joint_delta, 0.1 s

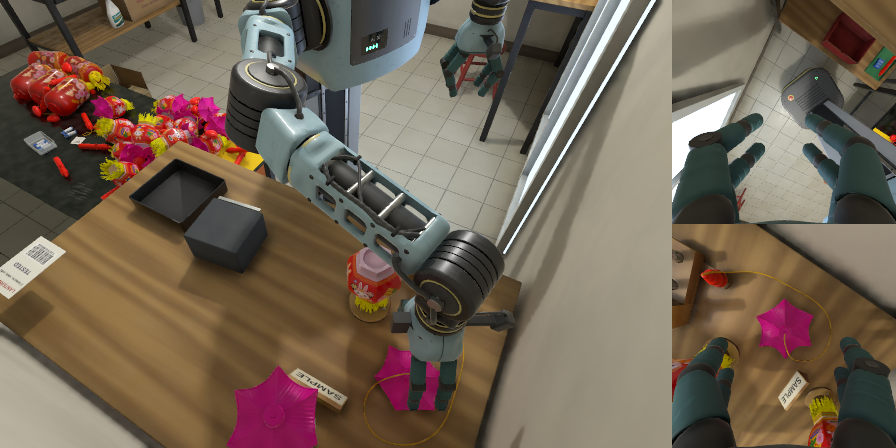R joints 100 41 -114 53 107 -81 49, 594 -377 922, -1 1 -100, 77 -64 -1, 112, tips 19 -66 131, 19 66 131, -19 66 131, -19 -66 131. L joints 112 38 -90 134 -68 88 -33, 287 75 1026, 0 0 -100, -63 -78 0, 42, tips 19 29 131, 19 -29 131, -19 -29 131, -19 30 131. Torso joints 672. Base. Camera 671 -593 1465, -49 40 -78, 64 77 -1

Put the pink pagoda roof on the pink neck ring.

R461490477489510557495500t500500500i500500500m500500500r500500500 L502500503498505502498501t500500500i500500500m500500500r500500500 T497 B500500500
